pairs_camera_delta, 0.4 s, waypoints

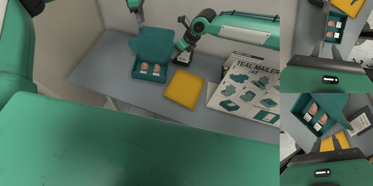R 198 -211 641, -21 29 94, 75 -57 34, 40. L 9 -366 603, 23 50 84, -23 86 -45, 40. Base. Camera 688, 0 -45 -89

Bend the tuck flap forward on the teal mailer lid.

R: position x=+57 y=-59 z=-19 rotation rx=+7.8 ry=-16.4 rz=-23.8 | L: position x=+35 y=-1 z=+0 rotation rx=-1.6 ry=+4.9 rz=-2.5 | base forward=+0 left=+0 turn_left=+0.0
